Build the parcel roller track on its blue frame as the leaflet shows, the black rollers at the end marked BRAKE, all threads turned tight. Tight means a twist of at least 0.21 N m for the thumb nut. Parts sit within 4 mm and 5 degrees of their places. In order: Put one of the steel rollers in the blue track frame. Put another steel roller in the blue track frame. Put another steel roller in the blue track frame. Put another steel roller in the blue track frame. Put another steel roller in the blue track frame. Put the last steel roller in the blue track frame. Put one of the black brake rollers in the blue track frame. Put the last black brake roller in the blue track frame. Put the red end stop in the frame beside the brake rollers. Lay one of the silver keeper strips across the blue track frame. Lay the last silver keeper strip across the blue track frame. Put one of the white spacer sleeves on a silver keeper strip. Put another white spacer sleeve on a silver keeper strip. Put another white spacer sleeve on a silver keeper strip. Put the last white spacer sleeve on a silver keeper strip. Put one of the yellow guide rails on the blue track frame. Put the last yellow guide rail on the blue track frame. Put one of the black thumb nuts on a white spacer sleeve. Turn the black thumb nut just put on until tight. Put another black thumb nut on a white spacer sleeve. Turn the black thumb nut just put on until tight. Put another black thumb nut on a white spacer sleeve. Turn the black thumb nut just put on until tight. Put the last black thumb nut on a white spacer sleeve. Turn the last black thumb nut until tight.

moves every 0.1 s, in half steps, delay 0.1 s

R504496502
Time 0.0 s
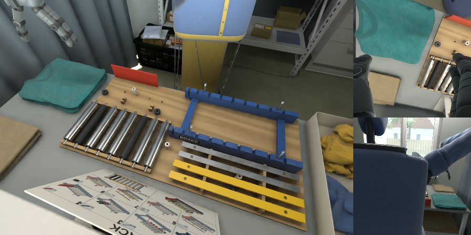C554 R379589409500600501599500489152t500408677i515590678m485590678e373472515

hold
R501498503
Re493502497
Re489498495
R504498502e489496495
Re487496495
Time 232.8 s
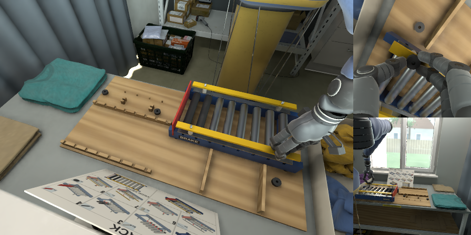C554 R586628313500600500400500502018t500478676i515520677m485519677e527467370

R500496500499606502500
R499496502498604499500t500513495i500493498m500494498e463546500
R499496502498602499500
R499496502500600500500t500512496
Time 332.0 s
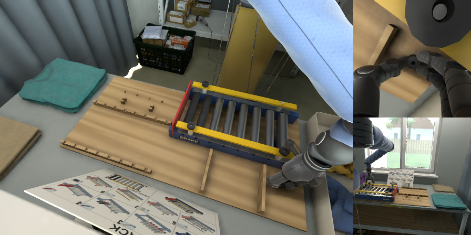C554 R587653295501600500598499521017t500480676i515518678m485520678e525511366

Rm500491497
R502492501i500489496m500490497
R502474501t500514495
R501450503
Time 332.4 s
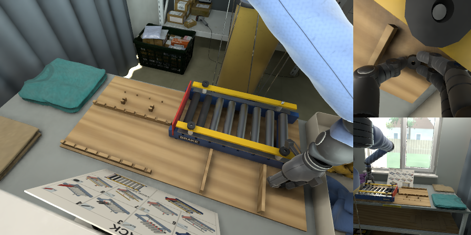C554 R587652295501600500598499521016t500480676i515518678m485520677e524509366

R503422508e489448500
R505400515t500515494m500489496
R505390519t500516494i500487496m500488496
R504390521502500501500t500517493i500486495m500487496
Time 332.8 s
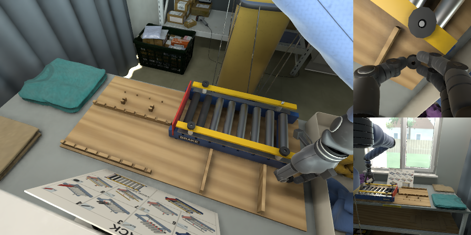C554 R588637297501600499598500521016t500480676i515518678m485520677e521499367

R504390521502498501500e486430512
R507394525502492501500m500487495
R509404534502468501500
R510420543502442501500
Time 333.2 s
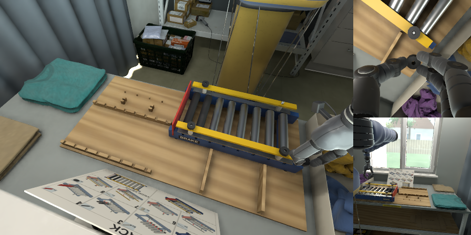C554 R588610302501600499596500527016t500480676i515518678m485520677e514478372

R510452548502426501500e502442512
R511482546501416503500
R512496544501414503500
R512498544502414501500
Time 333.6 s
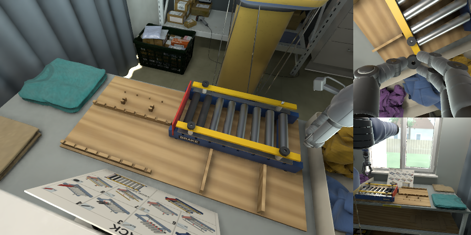C554 R590602312500600499565501576016t500480676i515518678m485520677e514467374

R510498543502412501500e508466508
R510498543500412500500e512464507
R511498546500414500500e512466507
R511498546500414500500e512468507
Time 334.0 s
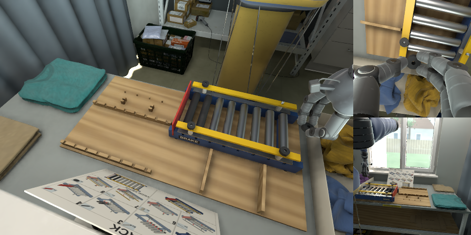C554 R592602322500600499504501600016t500480676i515518678m485520677e516458377

R510496543500414500500e514466508
R510498543500414500500e514468508
R510498543500412500500e518468508
R509498545502412501500e502488505
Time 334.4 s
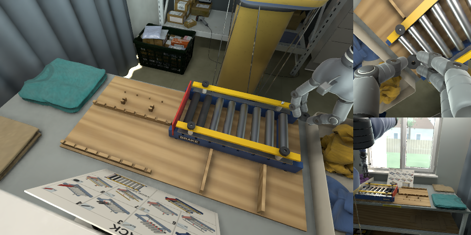C554 R594602330500600499448501585016t500480676i515518678m485520677e519451378

R510496543500414500500e490504502
R510498543500414500500e498494504
R510498543500414500500e516478504
R511498546499414502500e504492502
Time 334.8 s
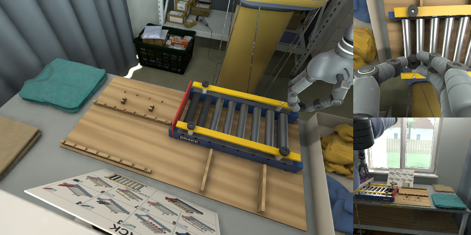C554 R596602340501600500403501525016t500480676i515518678m485520677e520446380

R512496544499412502500e489506500
R510498543502412501500
R510498543502414501500
R512500544500414500500
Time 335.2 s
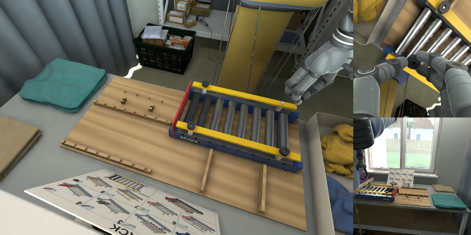C554 R598602350500600500409500459016t500480676i515518678m485520677e521443381

R512508549500414500500e524480504
R512520553500416500500
R512548555500434500500
R511570552500458500500
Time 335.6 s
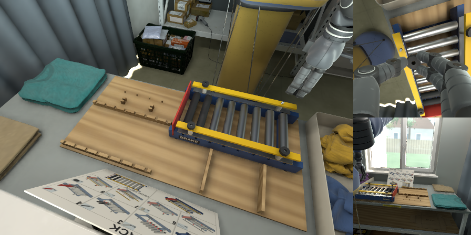C554 R600606361500600500451500413016t500480676i515518678m485520677e527442380

R510568539502480501500
R507548525500494500500
R505522513
hold
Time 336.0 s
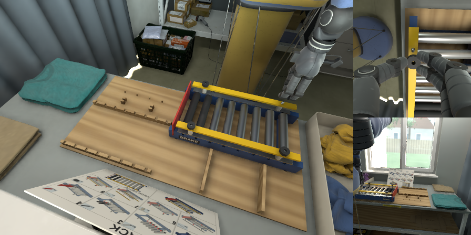C554 R601619368500600500464500407016t500480676i515518678m485520677e530450375

hold
R502498501
hold
hold
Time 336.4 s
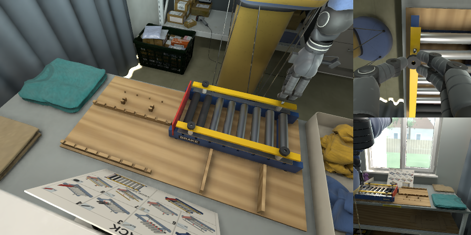C554 R601619369501600500464500407016t500480676i515518678m485520677e530450375

hold
R503498499
Re504498500
hold
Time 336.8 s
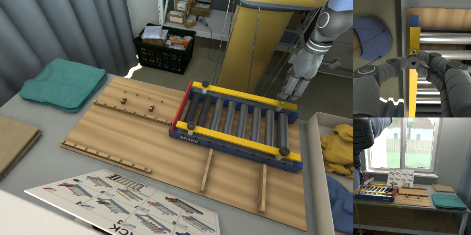C554 R601619368501600500464500407016t500480676i515518678m485520677e531450375

hold
hold
R509506499499496502500
R514514497498492504500
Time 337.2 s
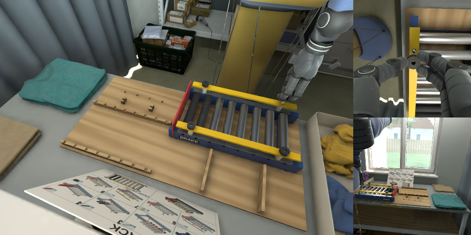C554 R601620368500600500464500407016t500480676i515518678m485520677e532450375

R517516496498492504500
R516512498498492504500
R509512499
R504514500
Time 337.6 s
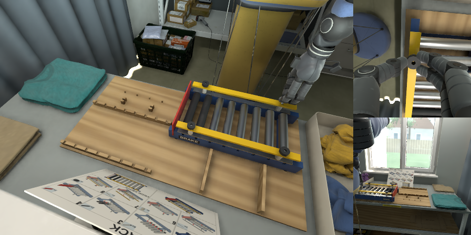C554 R604623367498600499470498405016t500480676i515518678m485520677e538453373

R502514501
R502512501
hold
R503500503
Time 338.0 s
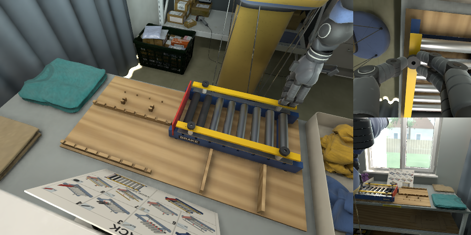C554 R604626367498600499470498405016t500480676i515518678m485519677e538455372

hold
hold
R504500502500536500500t500514494i500487495m500489496
R504500500500572500500t500510496i500490496m500492497e456546492
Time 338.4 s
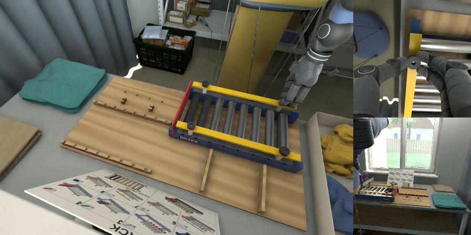C554 R604626367498600499460498409016t500480676i515518678m485520677e537456371

R504500500500584500500t500507497i500492497m500494498e439564491
R504500500500586500500t500506498i500494498m500495499
R504500500500588500500t500505499i500495498m500496499
R504498500500592500500t500505499
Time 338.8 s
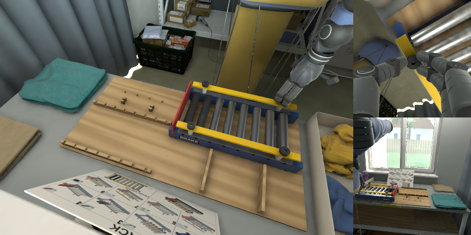C554 R604626366497600500417498444017t500479676i515518678m485520677e529465370

R503498499500596500500e468538499
R503500499500598500500t500504498i500495498m500496499
R503500499500596500500t500503499i500496498m500496499e471534501
R503500499500596500500i500496499m500497499
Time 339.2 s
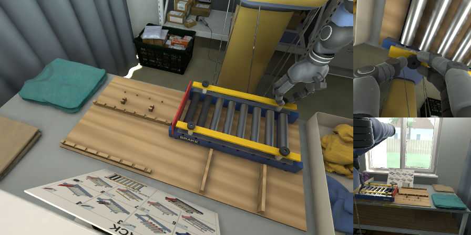C554 R604626366498600502401498514018t500479676i515518678m485521678e522473370

R501498498500598500500m500496499
R501498498500598500500t500505499i500494499e468534504
R500500500500596500500i500494498m500495499
R500498500500596500500t500504499i500495498m500496499
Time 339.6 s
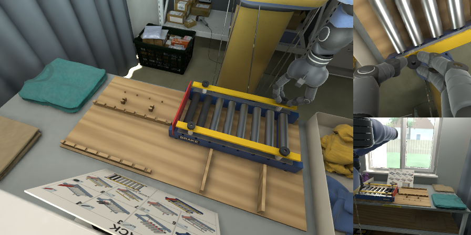C554 R604626365500600503444498583018t500480676i515519678m485521678e514482371

R500500500500596500500t500502499i500496498m500497499e469534506
R500498500500596500500
R501498503500596500500t500501499i500497499
R501498503500594500500t500502499i500495499m500496499e478528506
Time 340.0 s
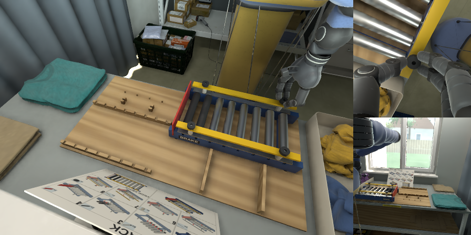C554 R603627366502600502515498599018t500479676i515519678m485521678e508489373

R501498503500592500500t500504499m500496499
R501498503500592500500t500506498i500494498m500494498
R501498503500592500500m500495499e482526506
R503498503500590500500t500504499e492518503
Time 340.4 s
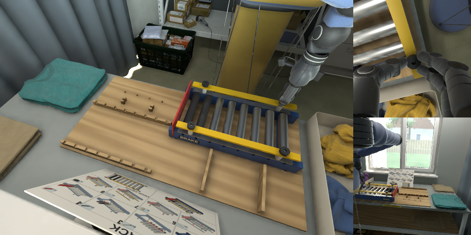C554 R603627366503600500576497565018t500479676i515518678m485521678e504494374

R503498503500588500500i500495498m500496499e502506501
R501498503500584500500m500497499
R503498503500584500500t500504499i500496499e497516501
R503498503500588500500t500503499i500497499m500498499
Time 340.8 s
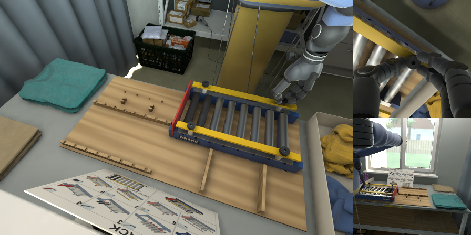C554 R603627367502600499600498504018t500479676i515518678m485520678e504496374

R503498503500592500500
R503498503500592500500
R503498503500592500500t500503499
R506498502500590500500t500501500i500498500m500499500
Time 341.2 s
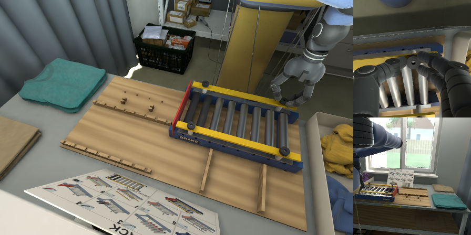C554 R603627367501600498584498445018t500479676i515519678m485521678e503501374

R506498502500586500500t500499500i500499500
R504498502500564500500t500498500i500501500m500501500
R504498502500530500500t500497500i500503500m500503500
Rt500496500i500505500m500504500e516436494
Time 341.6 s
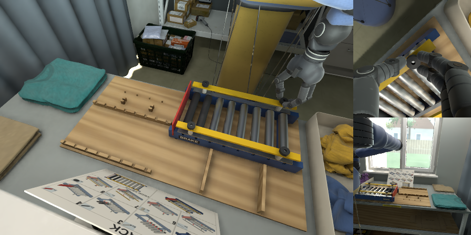C554 R604627367499600498542498409022t500476677i515520678m485522678e504507374

Rm500504500
R501498503500500500500i500504500m500502500
R502500501502480501500t500499500i500503500e514430493
R501502498504446500500
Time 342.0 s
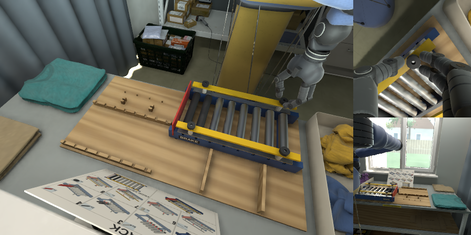C554 R603627367500600498547499412029t500473677i515524678m485525678e506501373

R501498498504422500500
R499500502502412501500e502482501
R500496500500408500500
R503496499500408500500e512472498
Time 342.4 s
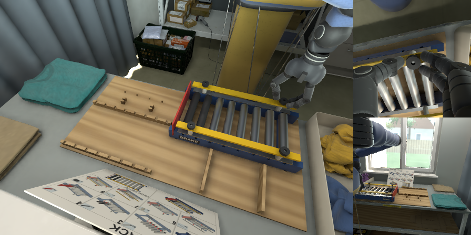C554 R603627367500600500587500450030t500473677i515525678m485525678e507495372

R503498499500408500500
R503498499499406502500
R502498501500406500500e509474499
R502498501500406500500
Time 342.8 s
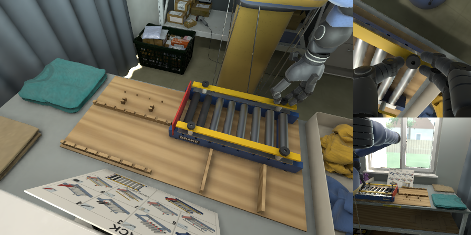C554 R603627366500600500596500529030t500473677i515525678m485525678e510488372

R504498500500404500500e516472498
R504498500500404500500
R504498500500404500500
R504496502499404502500e516470498
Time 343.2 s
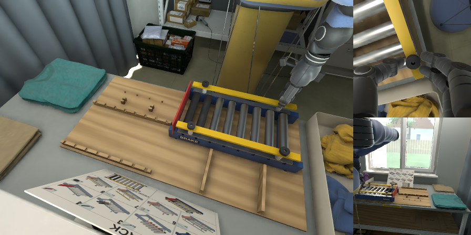C554 R603627366500600501559499581030t500473677i515525678m485525678e513483371

R504498502499404502500
R504498500500404500500e518474499
R504498502500404500500
R506498502500404500500e515472500
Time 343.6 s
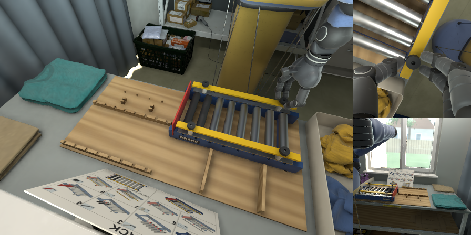C554 R604627366500600501488499599030t500473677i515525678m485525678e518476371

R503498503500404500500
R504496502500404500500e519470501
R504498502500406500500
R503498503500406500500e523470501
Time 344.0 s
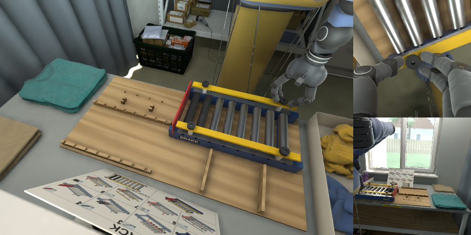C554 R604627366500600501419499558030t500473677i515525678m485525678e525468371

R503498503500404500500
R503496503500404500500
R502498505500404500500e523474503
R503498503500404500500
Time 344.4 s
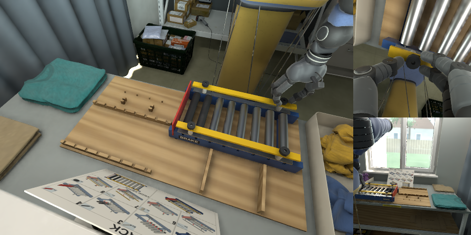C554 R604627366500600500401500487030t500473677i515525678m485525678e531461371

R501498503500404500500e527472503
R501496503500404500500
R501498503500406500500
R501500503500410500500e494506500
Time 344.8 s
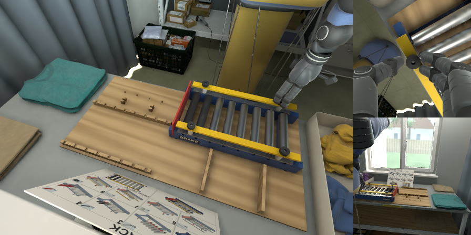C554 R604627367500600500429500430030t500473677i515525678m485525678e536456372

R499498502500418500500t500504500i500496500m500497500
R499498502500448500500t500505500i500495500m500495500
R502496501500482500500t500505500i500495500
Rt500503499i500498499m500498499
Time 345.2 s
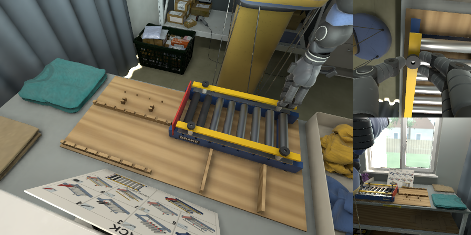C554 R604627367500600500471500404022t500477677i515522678m485522678e537455372

R504498502t500508497i500494498m500495498
Rt500509497i500493498m500494498
R504498502500504500500t500506498i500495499m500496499
R504496502500532500500t500507498m500496499
R504496500500566500500t500506498e444554494
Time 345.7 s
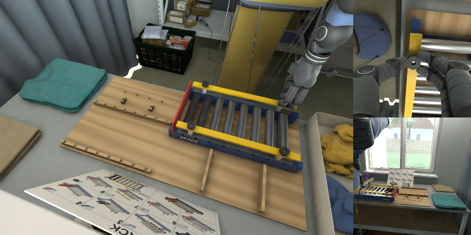C554 R604627367500600500469500405018t500479676i515520678m485520677e537455372

R503498499500586500500t500507498i500494498m500495499e429568494
R501498498500594500500m500494498
R501498498500596500500
R503498499499596502500i500496499m500496499
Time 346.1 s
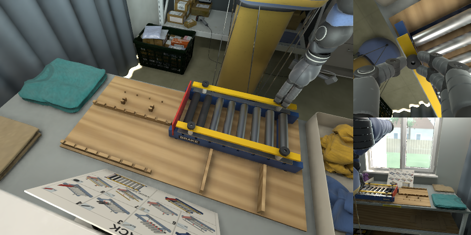C554 R604627367500600501415501447018t500479677i515519677m485519677e524468371

R500498500499596502500t500507497i500497499m500497499e477530499
R500498500500596500500t500506498m500498500
R500498500500596500500t500505498i500498499
R497498501500596500500e478528501
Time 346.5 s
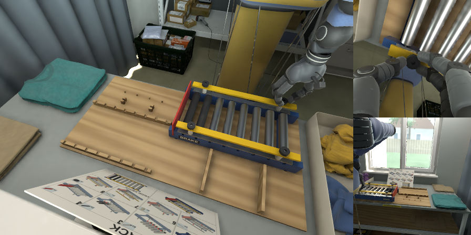C554 R604627366500600500402500518018t500478677i515519678m485519677e518475371

R499498502500596500500m500498499
R499498502501596503500i500499500
R499498502502596501500t500507498
R499498502500596500500t500508498i500498500e477530503
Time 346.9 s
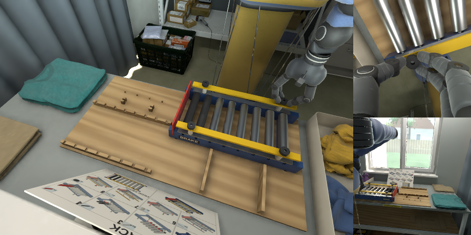C554 R604627366500600501440499580019t500478677i515519677m485519677e514481371

R498498504499596502500
R498498504499596502500t500507498
R498498506500596500500t500506498e483530504
R500498506500596500500t500505498i500499499
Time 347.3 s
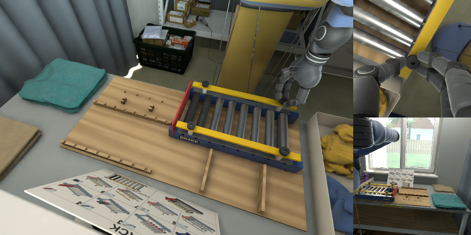C554 R603627366500600500510500599018t500478677i515519678m485519677e510487372

R500498506502596501500t500504499m500499500
R500498506502594501500e486526503
R501498507500592500500
R501498507500590500500i500499500e495512502
